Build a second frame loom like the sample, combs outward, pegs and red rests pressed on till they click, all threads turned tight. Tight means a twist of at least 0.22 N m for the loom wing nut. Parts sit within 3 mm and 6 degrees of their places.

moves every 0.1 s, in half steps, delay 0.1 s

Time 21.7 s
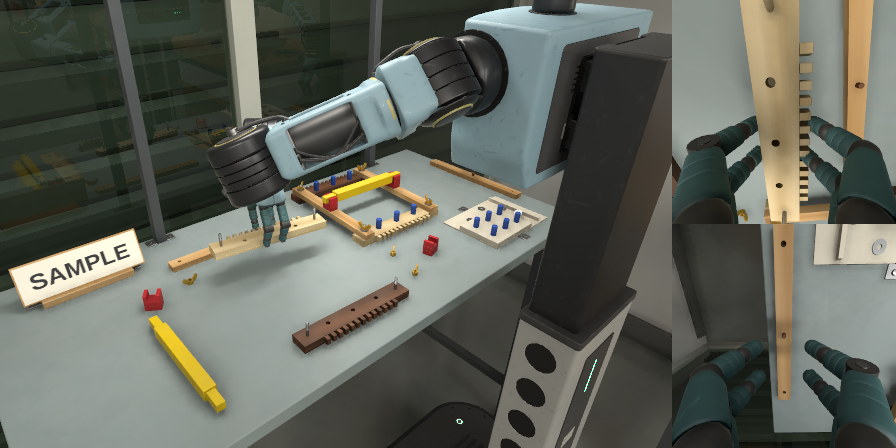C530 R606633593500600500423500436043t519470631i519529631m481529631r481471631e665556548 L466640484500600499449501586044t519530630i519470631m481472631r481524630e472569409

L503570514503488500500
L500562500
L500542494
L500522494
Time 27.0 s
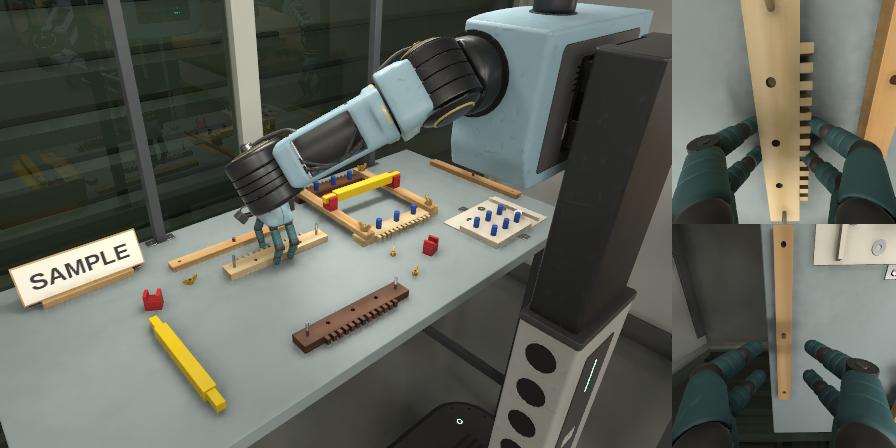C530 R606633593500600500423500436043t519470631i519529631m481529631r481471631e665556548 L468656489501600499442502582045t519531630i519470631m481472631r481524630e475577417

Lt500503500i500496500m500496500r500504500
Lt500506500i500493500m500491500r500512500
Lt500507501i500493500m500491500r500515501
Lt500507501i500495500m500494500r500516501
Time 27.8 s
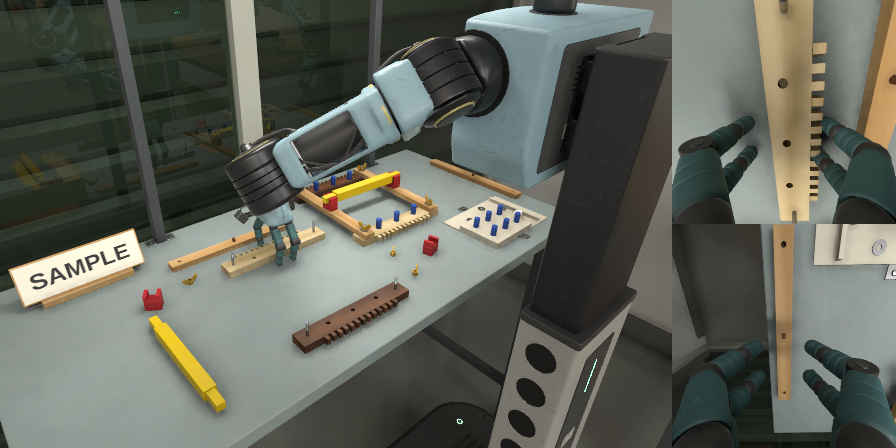C530 R606633593500600500423500436043t519470631i519529631m481529631r481471631e665556548 L468655489501600499442501582066t518544631i519462631m481462631r481538631e475577417

R501558496 L499426499t500475496i500532492m500532492r500465491
R501564496 L487412499501492501500t500466492i500544482m500544482r500453480
R501556496501500499500 L468412503501478501500t500473492i500539482r500460480
R501538496 L439426504500458500500t500479495i500533487m500531487r500465485
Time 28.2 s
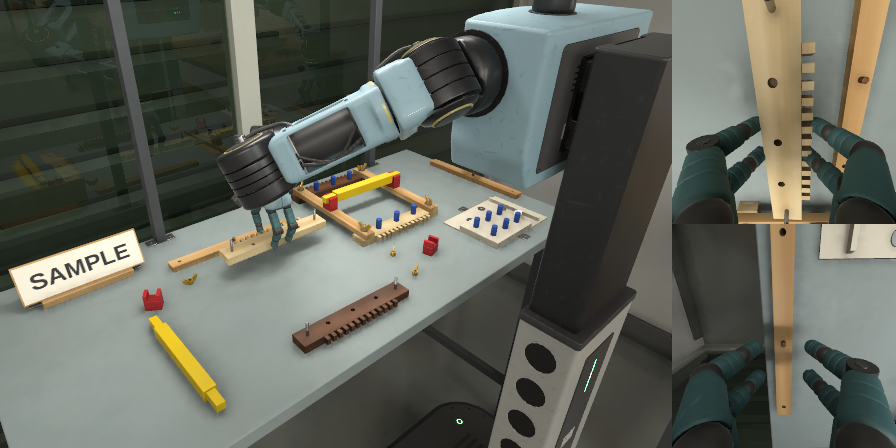C530 R606644593500600500423500436042t519470631i519529631m481529631r481471631e662561548 L466642489500600500439500579045t518533630i519472630m481474630r481526630e473572414

L410442507500440500500t500482497i500529490m500527490r500470488
L407458507500438500500t500485498i500526492m500524492r500473490
L422470505501448501500t500486498i500523493m500521493r500475491
L449480502501466501500t500487498i500522494m500520494r500477492
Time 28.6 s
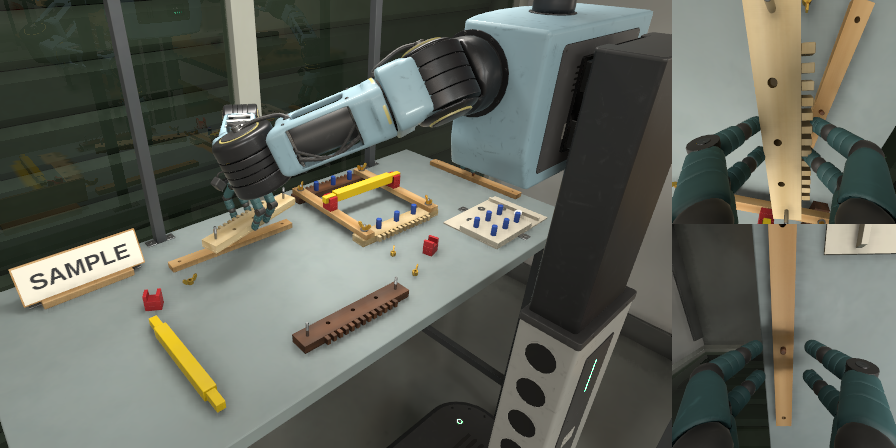C530 R606646593500600500423500436042t519470631i519529631m481529631r481471631e662562548 L453634490501600500418501557045t518533630i519472630m481474630r481527630e472569416

L476490500t500488498m500518495r500478493
Lt500489498i500521494r500479493
Lm500517495r500480494
Li500520494
hold
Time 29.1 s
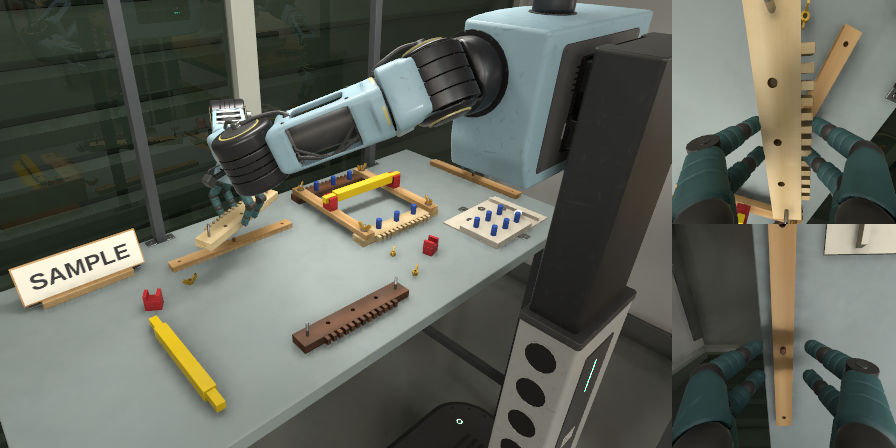C530 R606646592500600500423500436042t519470631i519529631m481529631r481471631e662562548 L448633491500600501412500548046t518533630i519471630m481474630r481527630e471569418

R501496499 L500500497t500492499i500515496m500513497r500485496
R501486499 L498510490499504501500t500497500i500505499m500504499r500495499
R501472499 L495522482499508501500t500501500i500499500m500499500r500501500
R501450499 L490546472499514501500t500503500i500497500m500497500r500503500
R501432499 L489566465500516500500t500505500i500495500m500495500r500505500
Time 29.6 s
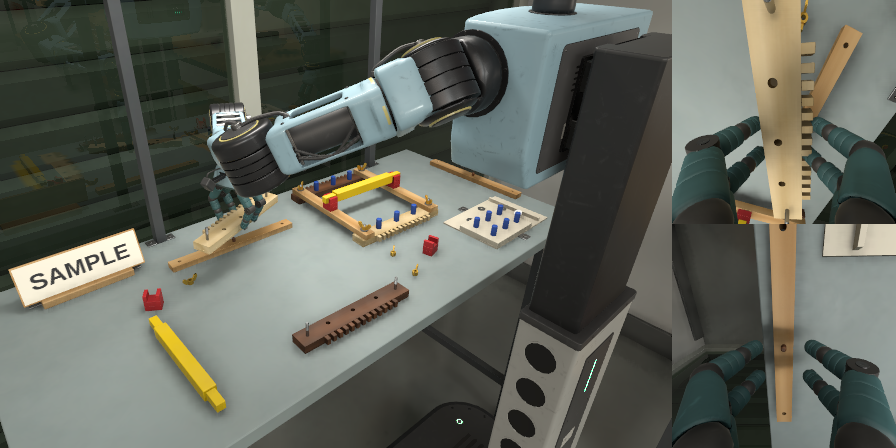C530 R606644593500600500423500436042t519470631i519529631m481529631r481471631e662561548 L448635489500600500414500551049t518535630i519470630m481473630r481528630e471569417

R501434499499498501500 L490566469500512500500t500508500i500490500m500488500r500513500
R501448499 L493550480501508501500t500508500i500491501m500489501r500514500
R501470499 L498526493i500494501r500513500
Lt501502501r500510500
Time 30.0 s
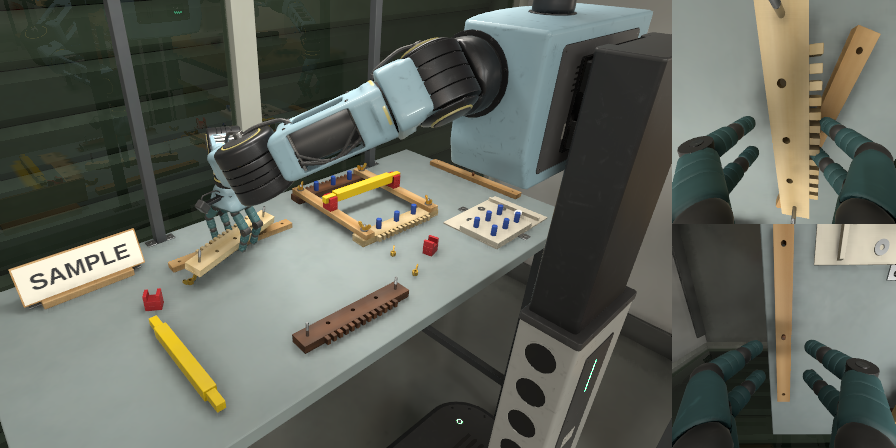C530 R606633593500600500424500436042t519470631i519529631m481529631r481471631e665556548 L446645485500600500418500557068t518545630i519462631m481462630r481539631e473571416

Lt501499501i500502500m500502500r500502500
R501498499 Lt500491501i500510500m500510500r500490500
Lt500482499i500521497m500521497r500477497
Lt500475497i500532492m500532492r500466492
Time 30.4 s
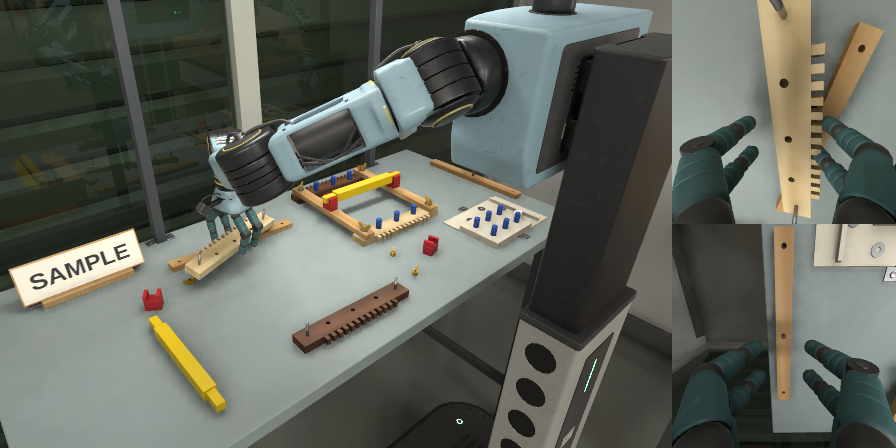C530 R606633593500600500424500436042t519470631i519529631m481529631r481471631e665556548 L446646485499600500418499557062t519544631i519465631m481466631r481536631e473572416

R494498492500498500500t500493500i500507500m500507500r500493500 L506498497500502500500t500485498i500521495m500521495r500478494
R481498482500496500500 L515500498500506500500t500495500i500510498m500507499r500490498
R453498462500488500500t500495500 L531502499500514500500t500499500i500504499m500501500r500495499
R421500438500478500500 L551506501500522500500t500501500i500501500m500498500r500499499
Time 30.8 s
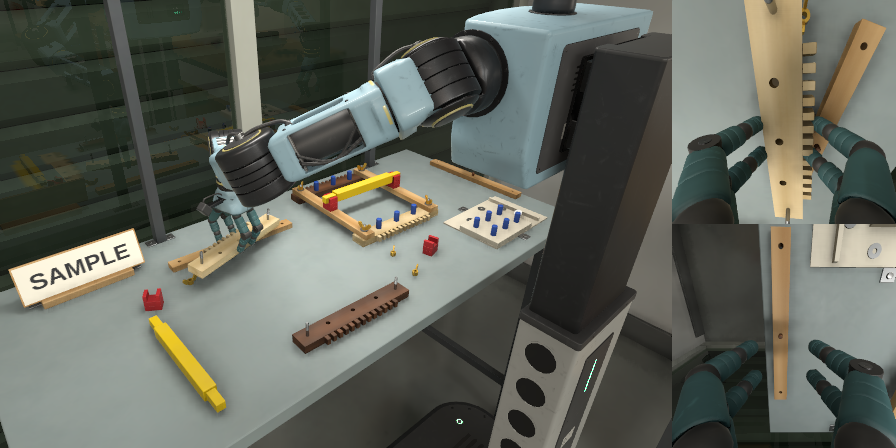C530 R604632591500600500425500434053t519465631i519534631m481534631r481466631e665556548 L447646485499600500419500558047t519536631i519472630m481475630r481529631e473572415

R392500417500468500500 L565508500500530500500t500503500i500498500m500496500r500502499
R371500404500458500500 L572510501500534500500t500503500i500496500m500494500r500503500
R362498398500448500500e418554525 L574510500500536500500t500495500i500503500m500503500r500496500
R360498396500440500500 L575510501499536499500t500495500i500503500m500503500r500496500
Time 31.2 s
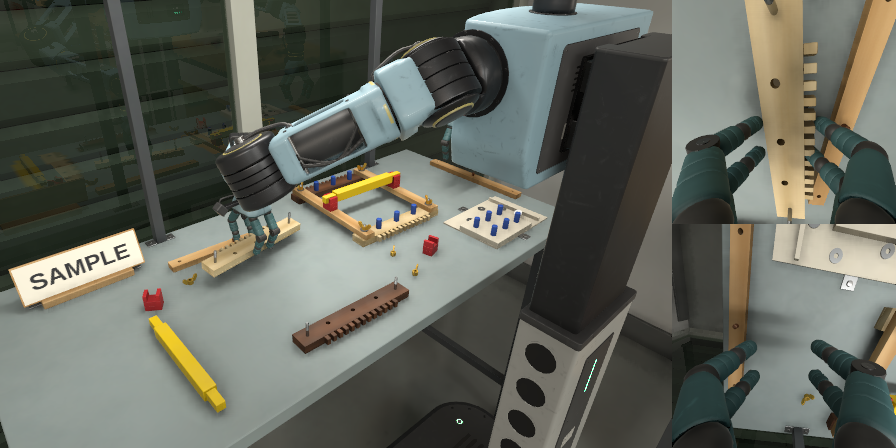C530 R586633578500600500439500421055t519464631i519536631m481536631r481464631e658562550 L458648486499600500430499572053t519539631i519470630m481471630r481531631e473573413

R359498393501436501500 L567512501499530499500r500497500
R359498393500436503500 L552514499500524500500t500498500i500502500m500500501
R361498391499436501500 L534516499501516499500i500501500
R361498394499436501500 L518516498t500499500r500499500
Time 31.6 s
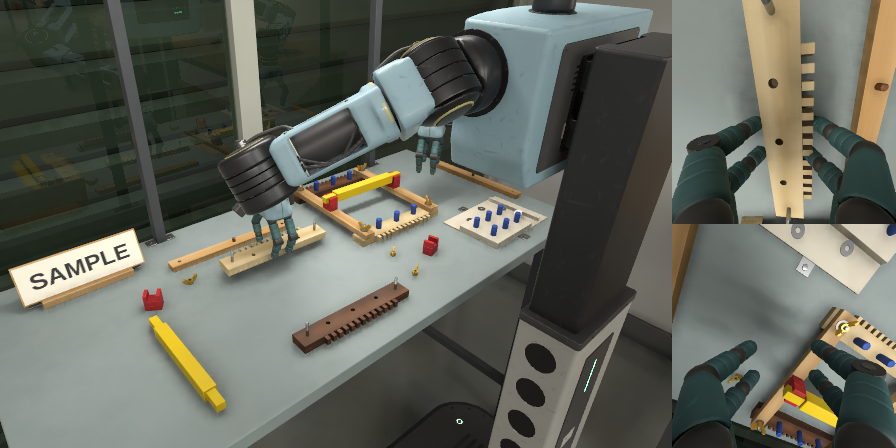C530 R562633560500600500472500404055t519464631i519536631m481536631r481464631e641572554 L468650486499600500444500583049t519536631i519471631m481473631r481529631e474574413

R361498394500434500500 L507518498m500499500r500501500
R361498394501434501500 L501520499500500500500
R359498393501434501500 L501518499i500501500
R362498393500436503500 L501514499
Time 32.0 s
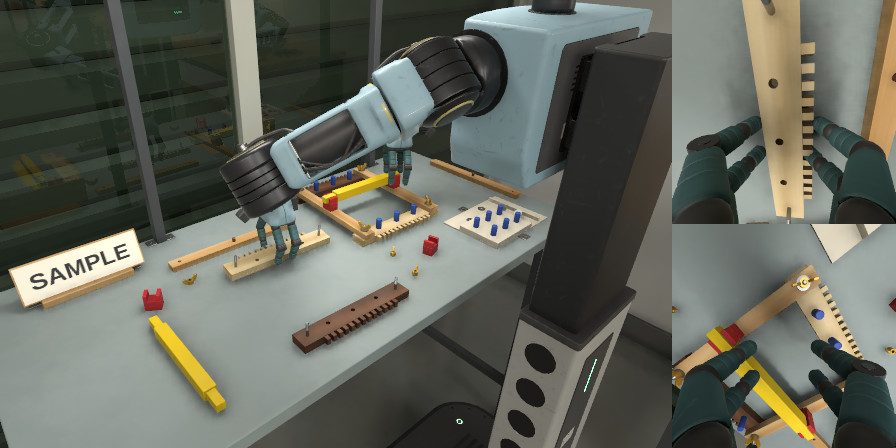C530 R535633540501600500515500401055t519464631i519536631m481536631r481464631e610578551 L470654486500600500445500584050t519536631i519471631m481472631r481529631e475575413

R361498394500438503500 L501510499
R361498394500442503500
R365500398500448503500
R374502404499458501500
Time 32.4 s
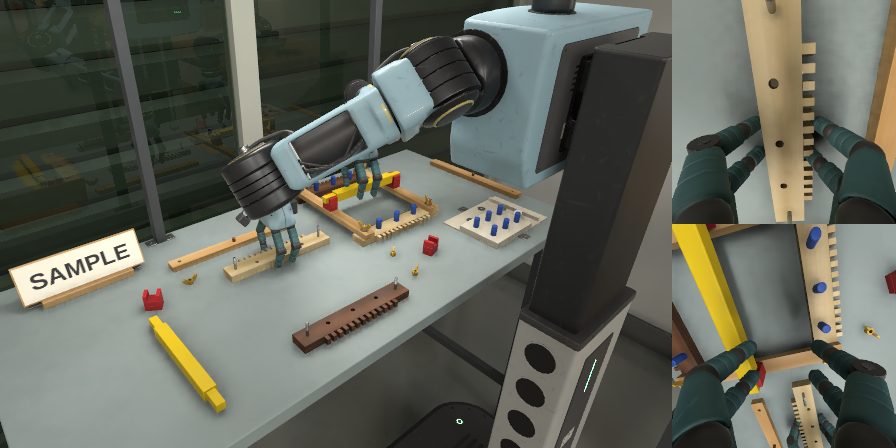C530 R511633522501600500548500412055t519464631i519536631m481536631r481464631e585575539 L470656486500600500445500584050t519536631i519471631m481472631r481529631e475576413

R397516420500468503500
R428538442500480503500
R459552468500488503500
R484554488
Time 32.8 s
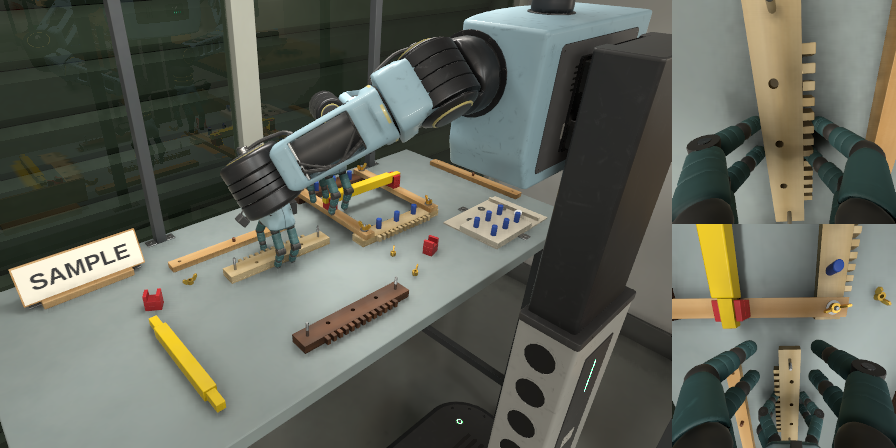C530 R496638510502600500561499421055t519464631i519536631m481536631r481464631e570572523 L469656486500600501445500584050t519536631i519471631m481472631r481529631e475576413

R497540497
hold
hold
hold
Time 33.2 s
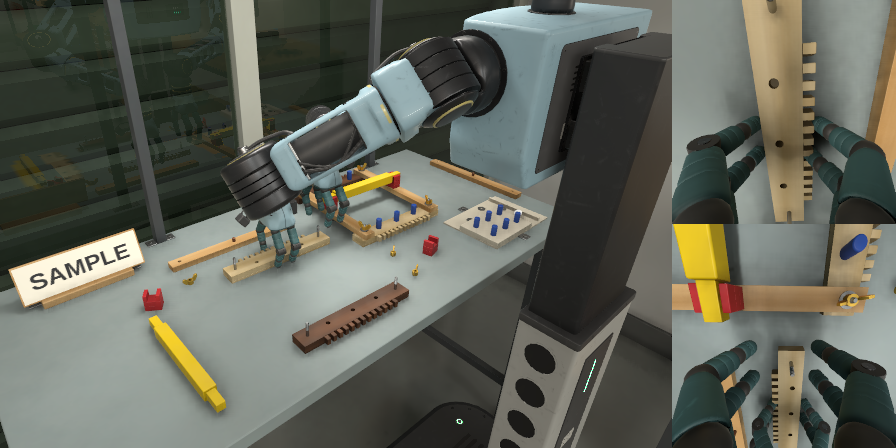C530 R495643510501600500562500422055t519464631i519536631m481536631r481464631e570573520 L469656486500600500445500584049t519536631i519471631m481472631r481529631e475576413

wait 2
R504500501
L504498501
hold
R504498501
hold
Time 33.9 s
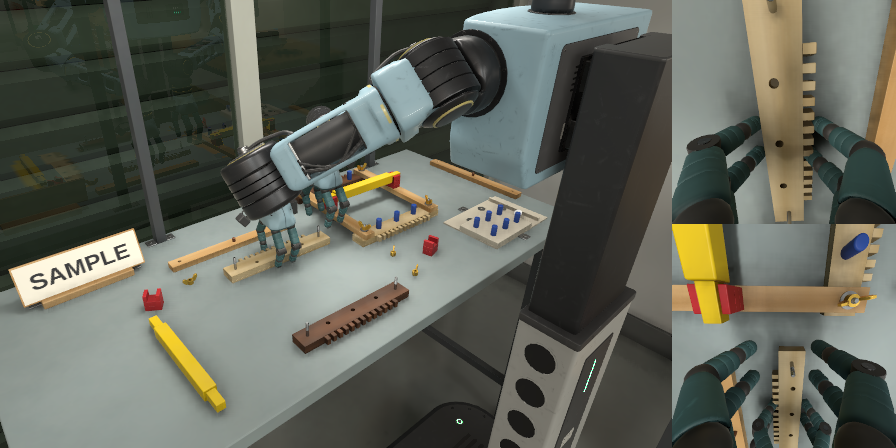C530 R495643510501600500562500421055t519464631i519536631m481536631r481464631e570573520 L470656486500600500445500584049t519536631i519471631m481472631r481529631e475576414

hold
hold
R507510498497500506500t500496500i500504500m500504500r500496500
R508524497493500510500
R510542495491500513500
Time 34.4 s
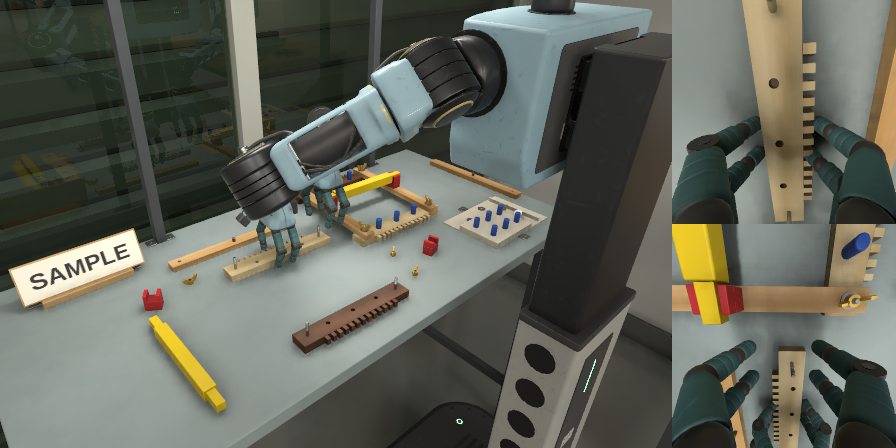C530 R496644510499600500562500421059t519462631i519537631m481537631r481463631e570574521 L470656486500600500445500584049t519536631i519471631m481472631r481529631e475576414

R508554497489500515500
R507552495
R504542498 L503500500
R504524498
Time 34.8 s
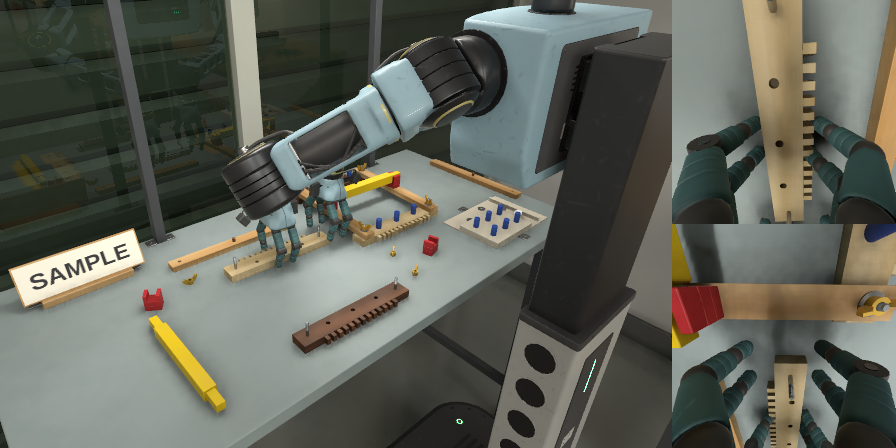C530 R496653509492600494562500421063t519461631i519539631m481539631r481461631e574578522 L470656486500600500445500584049t519536631i519471631m481472631r481529631e475576414

hold
R503502500
Rt500506500i500494500m500494500r500506500
Rt500512500i500488500m500488500r500512500
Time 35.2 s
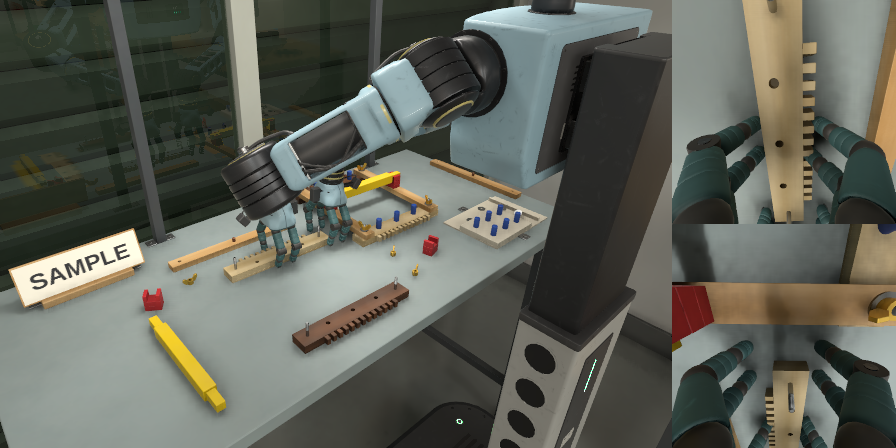C530 R496655509492600494562500421063t519461631i519539631m481539631r481461631e574579521 L470656486500600500445500584049t519536631i519471631m481472631r481529631e475576414

Rt500512500i500488500m500488500r500512500
Rt500512500i500488500m500492500r500512500
Rt500501499i500497499m500496499r500503499
Rt500505498i500490497m500487497r500510497
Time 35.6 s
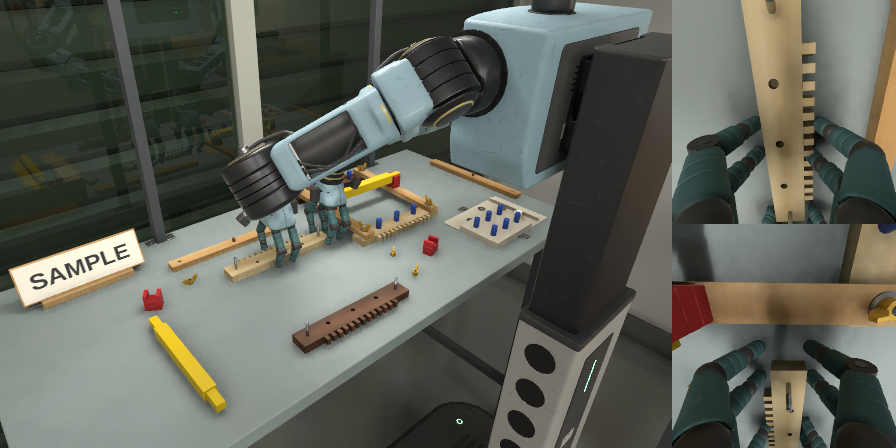C530 R496655509492600494562500422035t519475631i519527631m481531632r481474631e574579521 L470656486500600501445500584049t519536631i519471631m481472631r481529631e475576414

Rt500512495i500480492m500475492r500520492
Rt500518494i500473489m500468488r500527489
Rt500513495i500480491
Rt500506498i500490496
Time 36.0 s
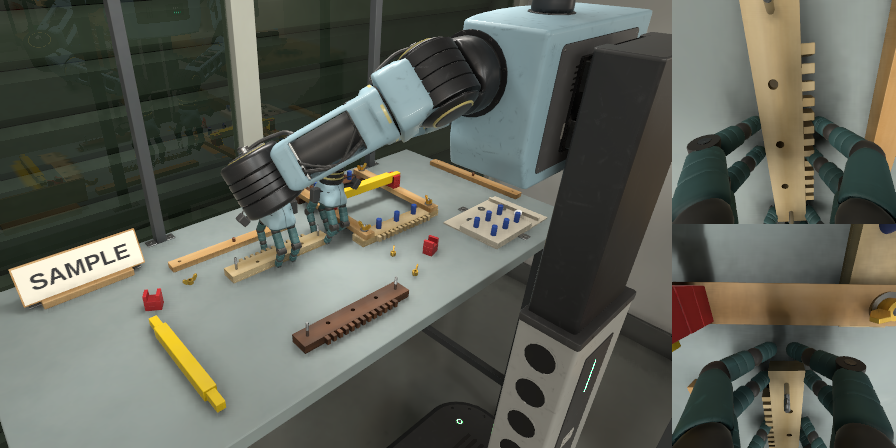C530 R496655509492600494562500422002t519488626i519506624m481528631r481478630e574579521 L470656486500600501445500583049t519536631i519471631m481472631r481530631e475576414

Rt500499501i500501502m500473491r500522492
Rt500493503i500510505m500482495r500513496
R501498501t500487504i500518507m500493498r500503499 Lt500499500i500500501
Rt500493502i500510504m500486496r500509497 L503498500499500501500t500503501i500495501m500494501r500505501
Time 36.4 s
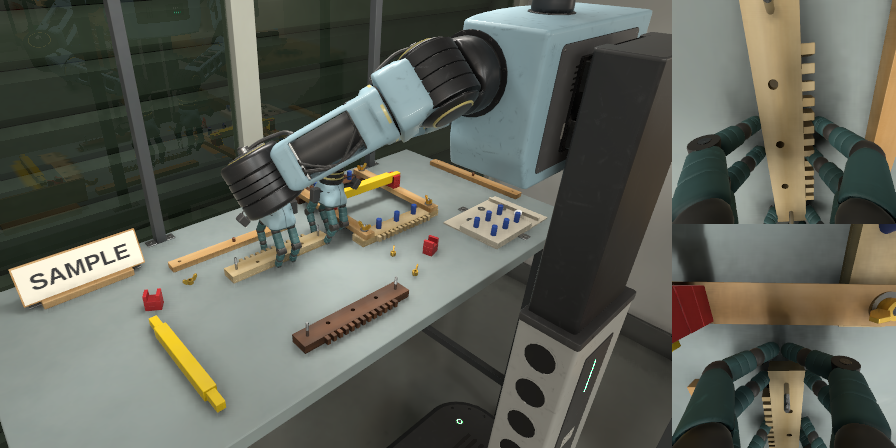C530 R496655509492600494562500422005t519486627i519507625m481528631r481477630e574579521 L470656486500600501445500583049t519536631i519471631m481472631r481530631e475576414

Rt500501499i500499499m500481494r500515495 L501498501499496501500t500511501i500484501m500483501r500515501
R501498501t500510496i500486493m500472490r500523491 L501500501497494503500t500515500i500478500m500477500r500521500
R501498501499500501500t500510496i500485493m500471489r500525490 L501500501497494503500t500513499i500479499m500481499r500522499
L501500501500492503500i500488499m500488499r500523499
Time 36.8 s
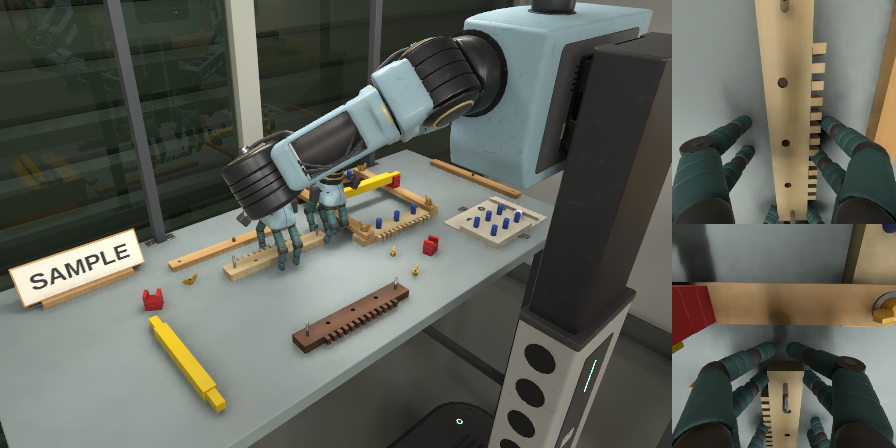C530 R496655509492600494562501421005t519486626i519507625m481527630r481476630e574579521 L470656486500600500443500582077t519548632i519455632m481455632r481537631e475576414

Rt500501500i500498500m500474491r500524491 L500500503501492501500r500524498
Rt500497502i500505503m500479493r500519493 L500500503501490501500r500525497
R504498498t500491504i500514506m500490498r500510498 L500500506499490501500r500526496
Rt500496502i500507503m500484495r500518495 L503500506499482501500r500527495
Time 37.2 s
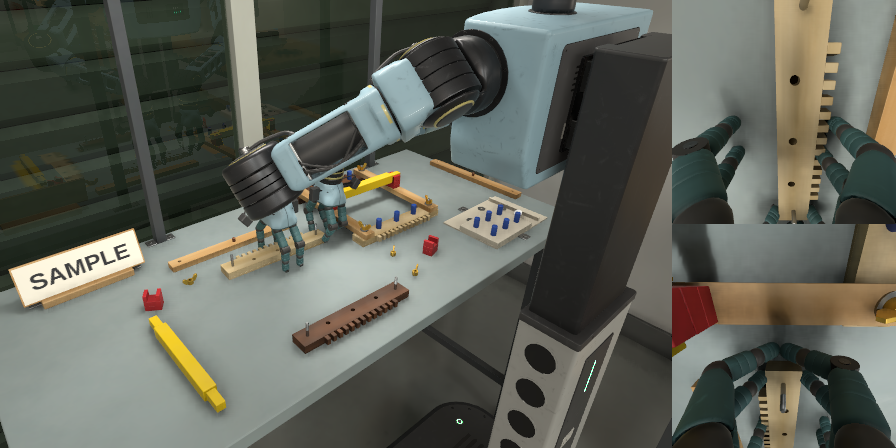C530 R496655510491599494561501421001t519488627i519505624m481524630r481474630e574579521 L470656486500600500440500580090t519553631i519447631m481447631r481543632e475576414

R504498498i500503501 L505500507500476500500r500527494
Rt500502498i500497498m500483494r500521493 L507502507501470501500r500528493
Rt500503499i500496498m500483494r500522493 L510502507503468500500t500497501r500530493
Rt500502499 L513502507503468500500t500495501r500531492
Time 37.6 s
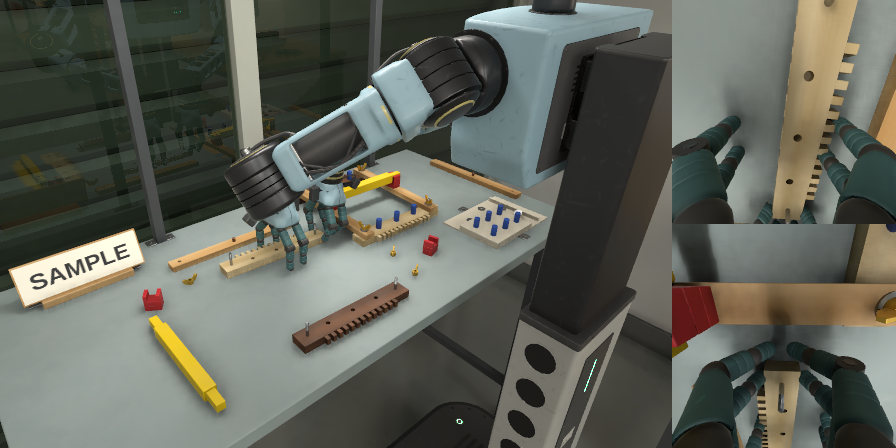C530 R496655510491599494561501421009t519485627i519510626m481523630r481472631e574579521 L471655487499600499431500573094t519557630i519447631m481447631r481545632e476577415

Rt500502500i500497499m500482493r500524492 L513500507501470499500t500493502r500532491
L509500505501478499500t500490502r500533490
Rt500499500i500499500m500483494r500523493 L506502503t500487502r500535489
Ri500501500m500484494r500522493 Lt500490503i500504501m500505501r500508499
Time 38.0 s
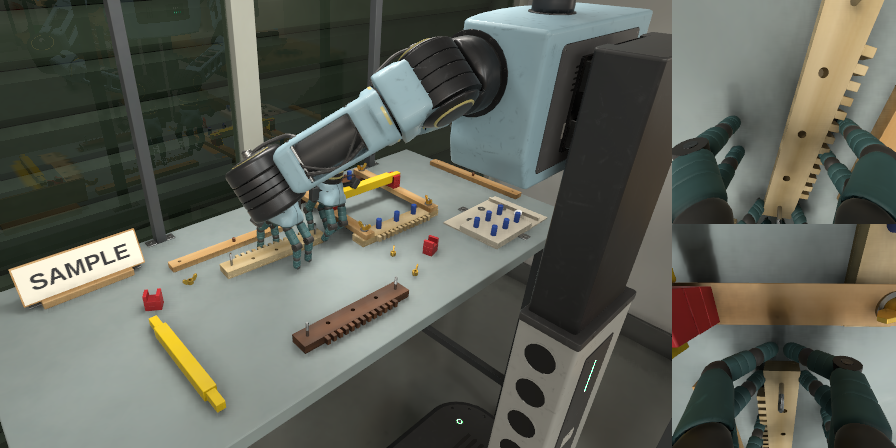C530 R496655510491599494562501421004t519487627i519507625m481523630r481472631e574579521 L473655488498600499423500563099t518562629i519447631m481447631r481546632e476578415

Rt500498500i500503501m500486495r500520494 Lt501487503i500511501m500511501r500495499
L501502501503494497500t501484503i500516501m500516501r500488499
Rm500485495r500521494 Lt501487502i500512500m500512500r500492499
Rt500502499i500497499m500480493r500523492 Lt500493501i500503500m500503500r500499500
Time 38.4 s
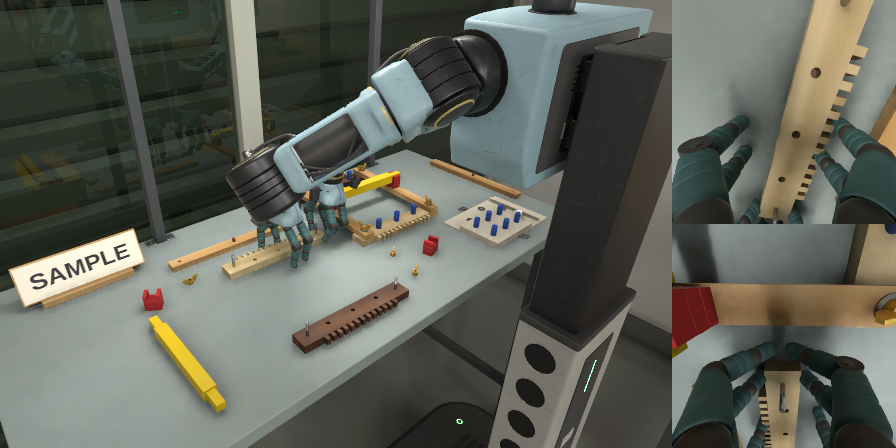C530 R496655510491599494562501421008t519485627i519509625m481524630r481473630e574579521 L473656488497600498422499562081t518555631i519458632m481458632r481538632e476578415

Rt500504499i500494498m500478492r500525491 Lt500497501i500495500m500496500r500504500
Rt500502500i500497499m500480493r500522493 L503500500504502496500t500499501i500492500m500493500r500507500
Rt500492503i500510504m500491498r500511498 L499500499504514496500t501499501i500492500m500492500r500508500
Rt500482504i500524506m500505500r500497500 L494500497503524494500t501499501i500494500m500493500r500508500
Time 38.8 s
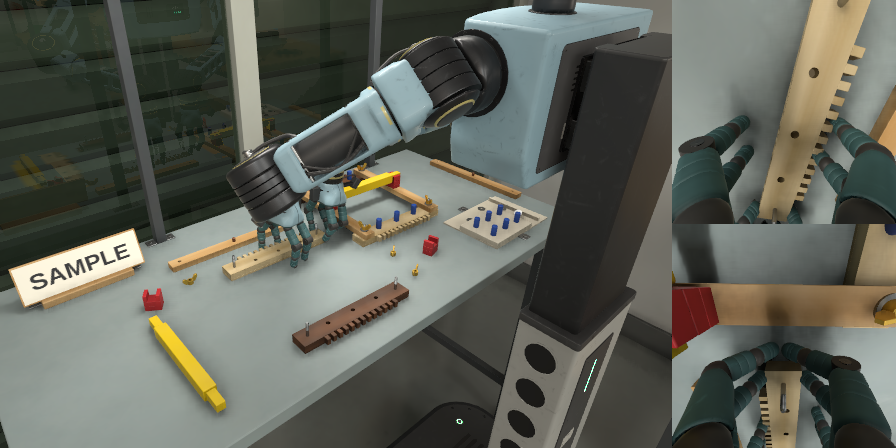C530 R496655510491599494562500422002t519487627i519506624m481524630r481474630e574579521 L473655488497600498422499563084t518555631i519455632m481456632r481538632e476578416

Rt500480504i500527506m500509501r500492501 L491500498503532494500t500499500i500495499r500508500
Rm500510501r500492501 L490498496503534494500t500498499i500499499m500499499r500506499
Rm500507501r500493501 L490498496504536496500i500498499m500497499r500509500
Rm500503500r500497500 L491498498503530497500t500499500r500510500
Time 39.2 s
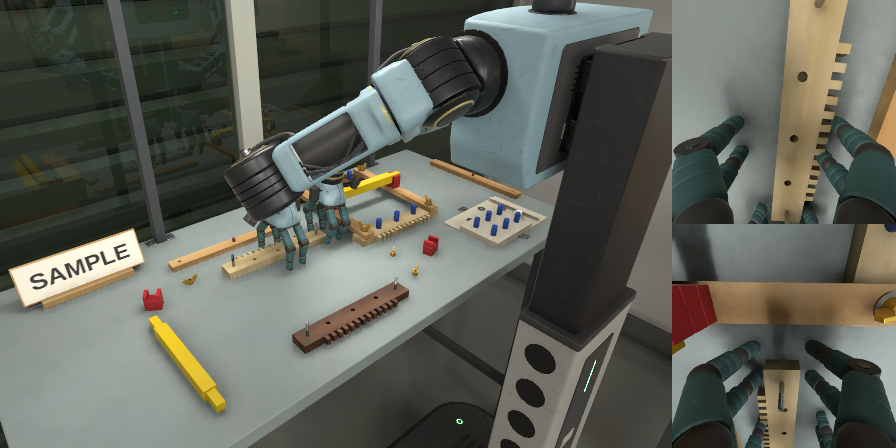C530 R496655509492599494562500422048t519467631i519531631m481533631r481467631e574579521 L471656487499600499435500576087t519554631i519451632m481452632r481541631e476577415

Rr500499500 L496498499501524499500t500498500i500502500m500501500r500505500
Rr500501500 L499498499500516500500i500502500r500501500
hold
R503494500 L501500499
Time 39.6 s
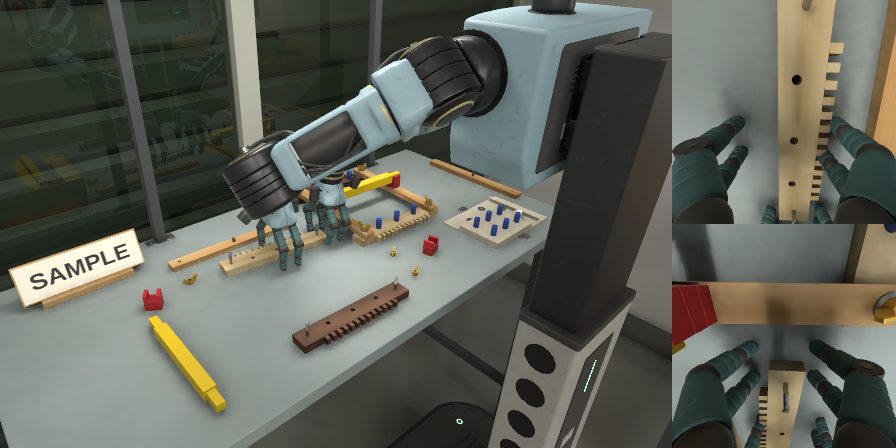C530 R496655509492599494562500421052t519466631i519534631m481534631r481465631e574579521 L470655487499600499446500584085t519552631i519451631m481451631r481543631e475576414

R503486500 Li500501500m500502500r500501500
R503474500 Lt500499500
R504466501 Li500501500
R499466499499500501500t500505500i500495500m500495500r500505500 Lt500501500i500496500m500495500r500510500
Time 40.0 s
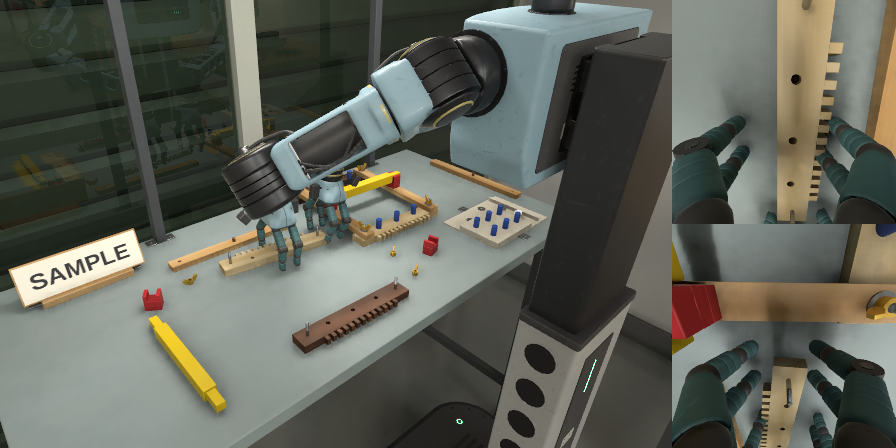C530 R496653509492599494562500421052t519466631i519534631m481534631r481466631e574579522 L470655487499600499446500584084t519552631i519452631m481453631r481542631e475576414

R493472493495500506500 Lt500499500i500501500m500501500r500501500
R484478488489500512500t500505500i500495500m500495500r500505500 Li500502500
R477484481487500518500t500505500i500495500m500495500r500505500
R471488479484500521500t500505500i500495500m500495500r500506500
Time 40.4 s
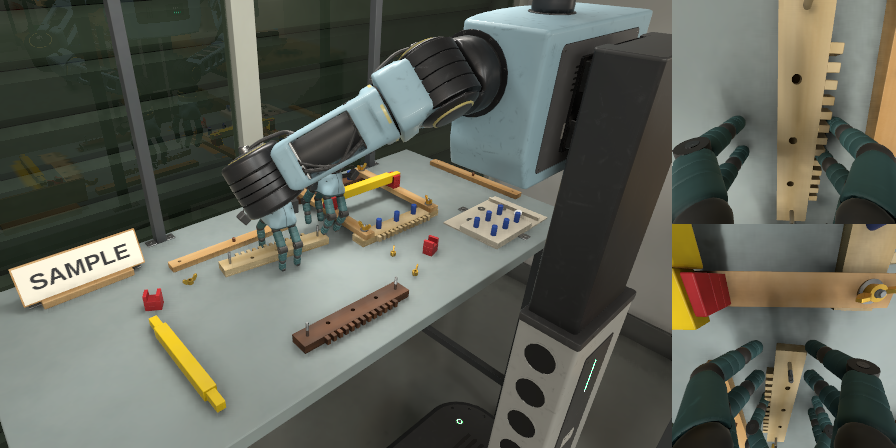C530 R494648508488599490562500422042t519471631i519529631m481530631r481470631e575578524 L470655487499600499446500584083t519552631i519452631m481453631r481541631e475576414

R465490476483500525500t500506500i500495500m500495500r500506500
R463492475481500526500t500506500i500495500m500495500r500506500
R463494475481500526500t500506500i500495500m500495500r500506500
R465496476481500523500t500506500i500495500m500495500r500506500
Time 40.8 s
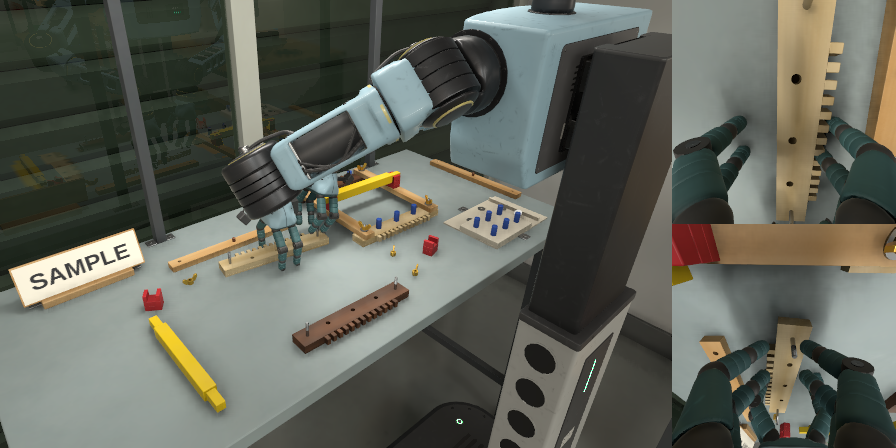C530 R487646504474595480562500422029t519478631i519524631m481524631r481477631e576579524 L470655487499600499446500584082t519551631i519453631m481454631r481541631e475576414

R471498479484500521500t500506500i500495500m500495500r500506500
R475498483487502518500t500506500i500495500m500495500r500506500
R484498488491502513500t500506500i500495500m500495500r500506500
R490498491493500510500t500506500i500495500m500495500r500506500
